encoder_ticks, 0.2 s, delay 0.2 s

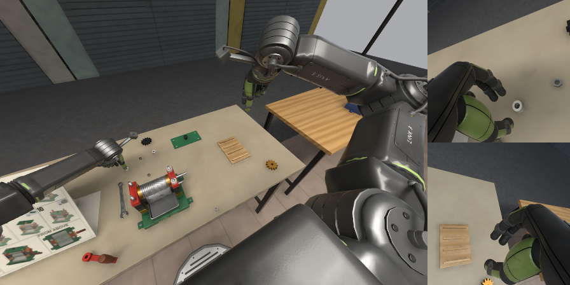R joints 110 72 -82 125 -107 105 -99, 414 -337 1156, 1 1 -100, 82 -57 0, 29, tips 15 24 125, 24 69 126, 6 69 125, -10 40 66, -22 39 59. L joints 78 24 -101 71 -135 69 -87, 629 167 861, 1 0 -100, -87 -50 0, 34, tips 15 -23 124, 23 -72 125, 6 -71 125, -10 -40 66, -22 -39 60. Torso joints 454. Base. Head -28 47. Camera 94 -39 1422, 60 -32 -73, -47 -88 0
3295,2862,1121,3472,828,3243,922,29,15,24,125,24,69,126,6,69,125,-10,40,66,-22,39,59,2940,2318,903,2861,513,2835,1060,34,15,-23,124,23,-72,125,6,-71,125,-10,-40,66,-22,-39,60,454,0,0,2048,1730,2583

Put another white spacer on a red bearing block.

3295,2862,1121,3473,828,3243,922,29,15,24,124,24,69,126,6,69,125,-10,40,65,-21,39,59,2895,2270,894,2754,503,2772,1047,34,15,-23,124,23,-72,125,6,-72,125,-10,-40,65,-21,-39,59,454,0,0,2048,1730,2583
